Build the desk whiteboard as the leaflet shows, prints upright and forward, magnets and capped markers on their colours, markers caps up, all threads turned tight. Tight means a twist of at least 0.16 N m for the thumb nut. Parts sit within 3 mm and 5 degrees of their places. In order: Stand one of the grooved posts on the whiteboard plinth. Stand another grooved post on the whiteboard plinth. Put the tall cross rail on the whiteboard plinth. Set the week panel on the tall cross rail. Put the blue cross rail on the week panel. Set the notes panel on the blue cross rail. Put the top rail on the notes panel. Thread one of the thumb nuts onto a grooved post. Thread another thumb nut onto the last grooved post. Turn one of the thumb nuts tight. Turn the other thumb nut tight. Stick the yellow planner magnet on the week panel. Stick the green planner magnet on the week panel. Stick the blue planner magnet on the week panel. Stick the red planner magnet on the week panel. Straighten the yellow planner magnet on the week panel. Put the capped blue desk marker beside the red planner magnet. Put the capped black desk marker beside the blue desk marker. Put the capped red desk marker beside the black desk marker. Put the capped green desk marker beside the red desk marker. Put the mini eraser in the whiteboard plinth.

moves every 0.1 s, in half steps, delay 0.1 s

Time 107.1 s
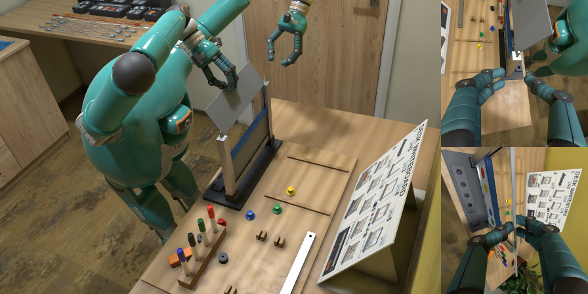C541 R484660499544584469574446459000t500492645i512507646m488507646e435612445 L523664537453578458421484559031t500525645i512476646m488476646e509636621

R526494484518500534500
R524496484518500534500
R524502484518500534500
R524508484517500530500
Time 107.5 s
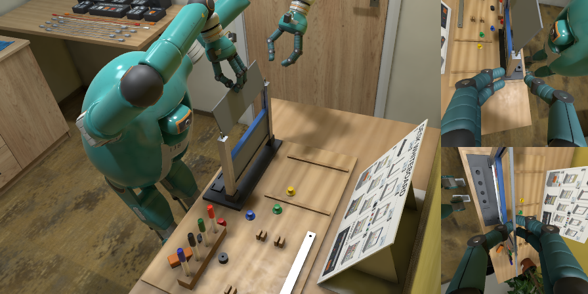C541 R488659496521596483584473453000t500492645i512507646m488507646e440619442 L523664537453578458421484559031t500525645i512476646m488476646e509636621

R520512487512500524500e512512502
R511512494506500513500e501498504
R502510500e494492501
R498508500e496496499
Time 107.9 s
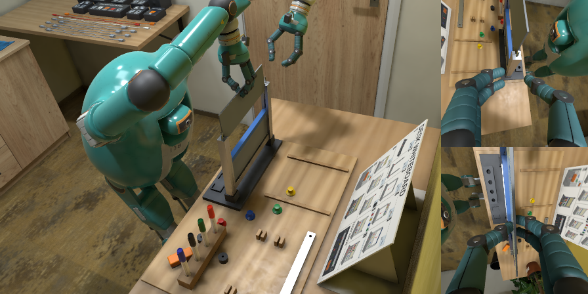C541 R491662494509599489587487452000t500492645i512507646m488507646e441620442 L523664537453578458421484559031t500525645i512476646m488476646e509636621

Re498498498
hold
hold
R500512500
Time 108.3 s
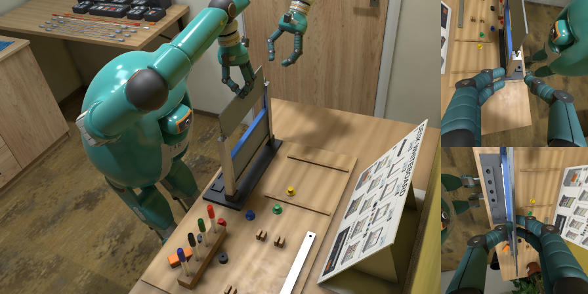C541 R491662494509599489587486452000t500492645i512507646m488507646e441620442 L524664537453578458421484559031t500525645i512476646m488476646e509636621

R500526500502500502500
R500550500503500504500
R502568502503500506500
R502566502503500506500
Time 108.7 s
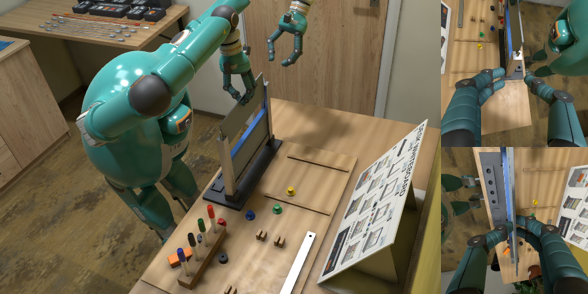C541 R491673494507599490587489452000t500492645i512507646m488507646e443625440 L523664537453578458421484559031t500525645i512476646m488476646e509636621

R502548502e507518491
R500528500502500502500e501508494
R498512500
hold
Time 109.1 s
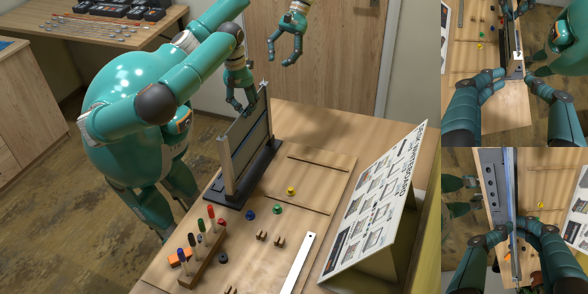C541 R491679494505600492587491451000t500492645i512507646m488507646e444627438 L523664537453578458421484559031t500525645i512476646m488476646e509636621

R500504500
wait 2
Rt500519490i500484492m500486493
Rt500511496i500491496m500492496
Rt500484506i500514504m500514504
Rt500456507i500540506m500550505
Rt500439501i500562500m500560502
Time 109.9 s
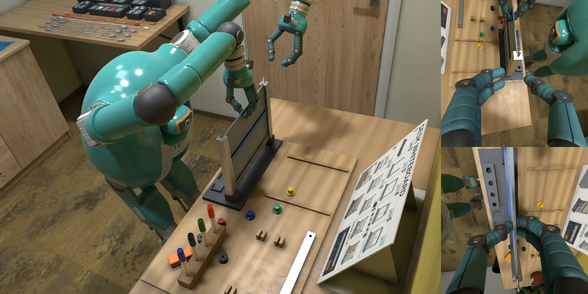C541 R491680494505600492587492451026t500477650i512519651m488521650e444628438 L523664537453578458421484559031t500525645i512476646m488476646e509636621

Rt500452497i500551497m500550497
Rt500471494m500528495
Rt500487496i500515496m500513496
hold
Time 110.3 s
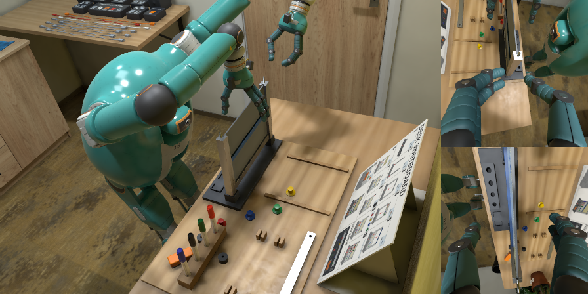C541 R491680494505600492587491451126t500428647i512570648m488572648e444628438 L523664537453578458421484559031t500525645i512476646m488476646e509636621

Rt500497499
R500498500t500503499i500497499m500497499
R500484502t500511500i500489500m500488500
R500466500t500511500i500489500m500488500
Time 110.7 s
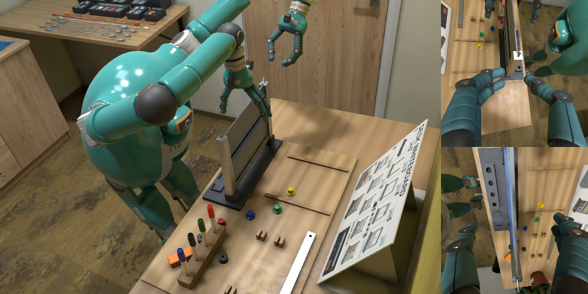C541 R491679494505600492587492451126t500428646i512571647m488571647e444628438 L523664537453578458421484559031t500525645i512476646m488476646e509636621

R501442492t500510500i500489500m500489500
R507424479500500498500t500507499i500489499m500489499
R520438448t500506500i500489500m500489500
R533466418t500505500i500489500m500488500
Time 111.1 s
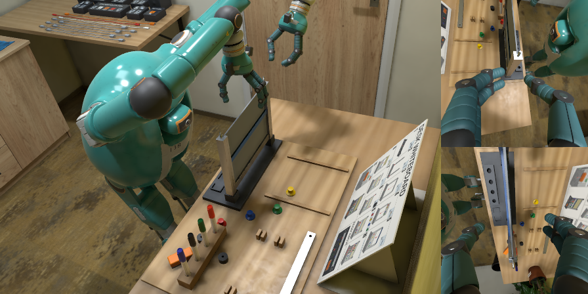C541 R492666491506599492587491452098t500441646i512556647m488555646e442624439 L523664537453578458421484559031t500525645i512476646m488476646e509636621

R537498401500500502500t500506500i500488498m500487497
R534522399t500508499i500488494m500488492e483524460
R529540402t500508500i500488489m500487487e485528460
R524548409500500500500t500509499i500488486m500488487e483530460
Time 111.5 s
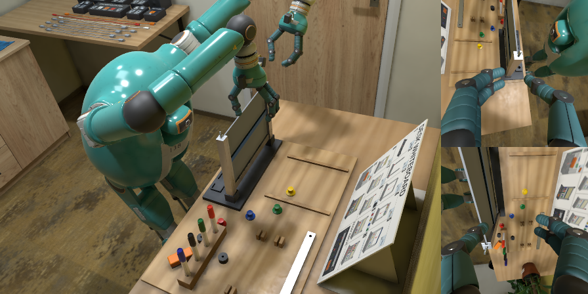C541 R500668467505600493587492452072t500449646i512539641m488537639e438629430 L523664537453578458421484559031t500525645i512476646m488476646e509636621

R522556409t500509495i500490489m500496493e488536461
R520560412t500509491i500497494m500497496e486540462
R516562412502500500500t500510488i500498498m500498498e486538464
R514564413502500502500t500512490m500501500
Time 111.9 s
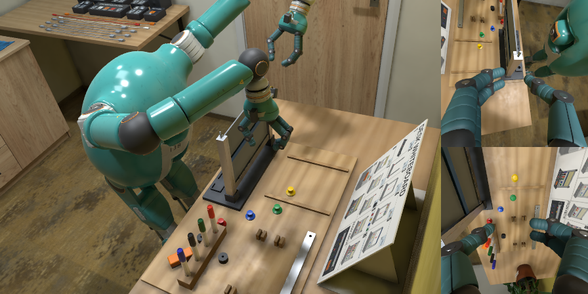C541 R505681447505600494587493451052t500462637i512530631m488531631e434637421 L524664537453578458421484559031t500525645i512476646m488476646e509636621

R512562413502500502500t500509499i500495499m500497499
R510564413502500502500t500496503i500499500m500499500
R508564412502500502500t500498499
R504564414503500504500t500501494
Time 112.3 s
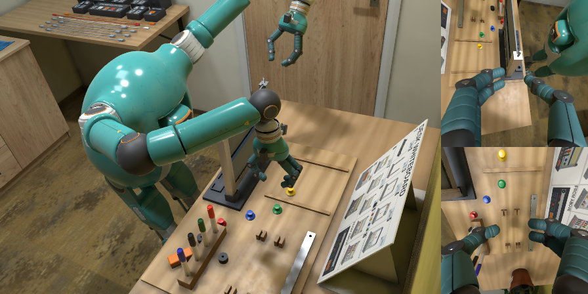C541 R507695428503600497587495451047t500465635i512528630m488529631e432646416 L523664537453578458421484559031t500525645i512476646m488476646e509636621

R504566414502500502500t500504494
R507568416502500502500t500504498i500496499m500496499
R507568418502500502500t500509498i500491497m500491497e510534496
R507570420502500502500t500501500i500501500m500501500e514536502
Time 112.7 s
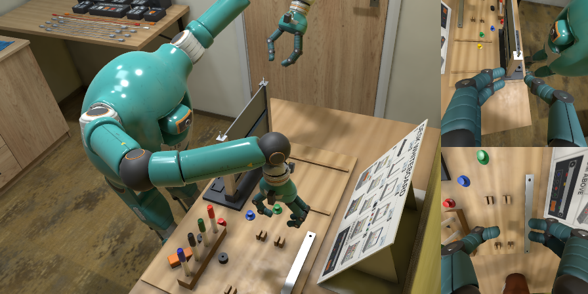C541 R508710409501600499587499451038t500471630i512525629m488526630e433655414 L523664537453578458421484559031t500525645i512476646m488476646e509636621

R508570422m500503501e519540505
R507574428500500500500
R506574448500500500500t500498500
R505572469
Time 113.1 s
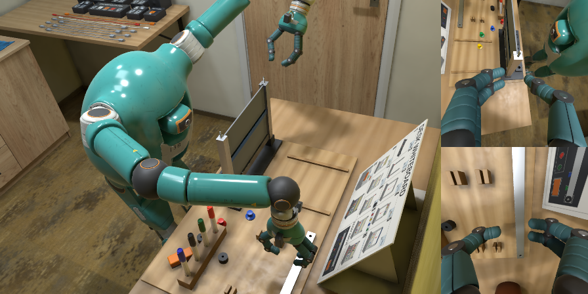C541 R509726394501600501587500451041t500470630i512529630m488529631e437665416 L523664537453578458421484559031t500525645i512476646m488476646e509636621

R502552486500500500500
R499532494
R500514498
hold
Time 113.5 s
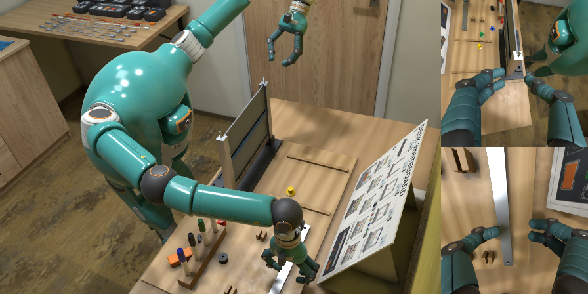C541 R510735392501600501587500451042t500470630i512529630m488529631e439670417 L523664537453578458421484559031t500525645i512476646m488476646e509636621

hold
hold
R497498519
R492498538
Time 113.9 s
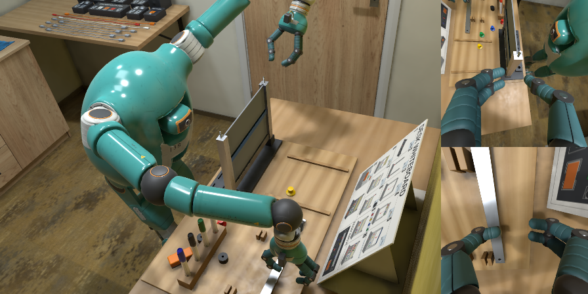C541 R510735394501600501587500451042t500470630i512529630m488529631e438669416 L524664537453578458421484559031t500525645i512476646m488476646e509636621

R489498542
R490500536502502500500
R493500521
hold
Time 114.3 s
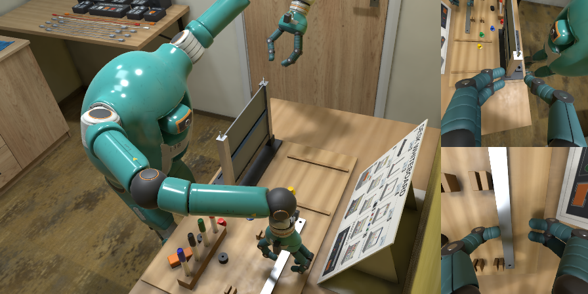C541 R507734401501600501587500450042t500470630i512529630m488529631e433668413 L523664537453578458421484559031t500525645i512476646m488476646e509636621

hold
hold
R496500513e495490497
R492498524
R490498526
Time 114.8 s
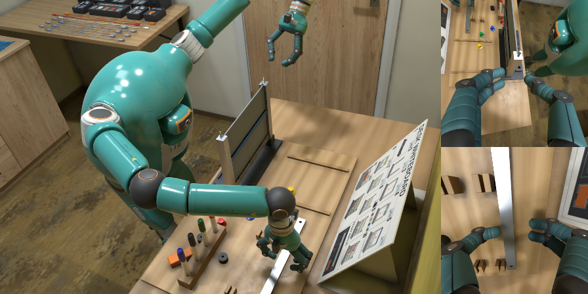C541 R507734403501600501587500450042t500470630i512529630m488529631e432666412 L523664537453578458421484559031t500525645i512476646m488476646e509636621

R489498522
R494500513500500502500
hold
R500500500
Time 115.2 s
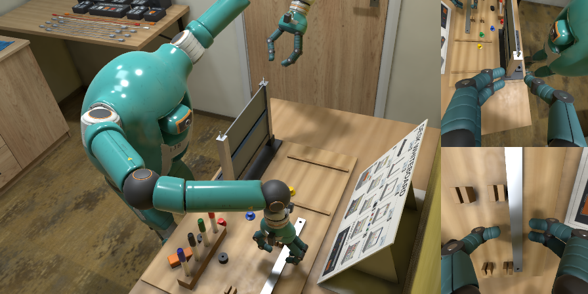C541 R505734407500600501587500450042t500470630i512529630m488529631e431666411 L523664537453578458421484559031t500525645i512476646m488476646e509636621

hold
hold
R502508498t500503499i500499500m500499499
R501516496t500507498i500496499m500496499
R501528496500502500500t500503499i500499500m500498500
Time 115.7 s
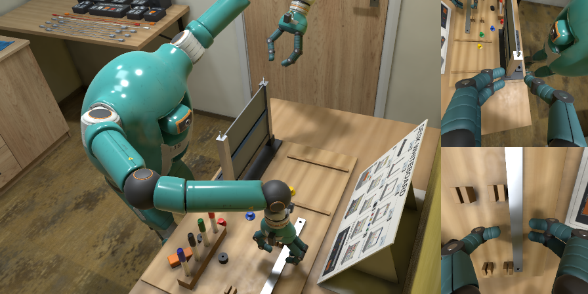C541 R505735406500600501587501450040t500471629i512529630m488528630e431667411 L523664537453578458421484559031t500525645i512476646m488476646e509636621

R502536498t500506498i500496499m500495499
R502534498t500497501i500500501m500501501
R500522498
R500510500m500502501
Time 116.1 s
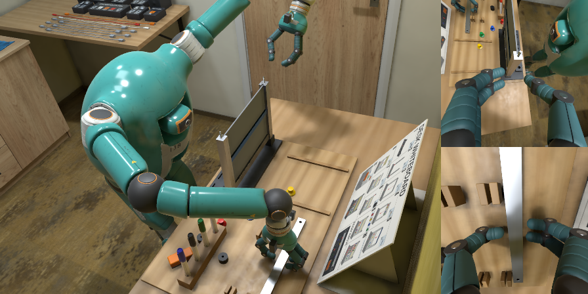C541 R506742406500600501586501449034t500475628i512526630m488525630e432670412 L523664537453578458421484559031t500525645i512476646m488476646e509636621

hold
hold
hold
Rt500507500i500495500m500495500
hold
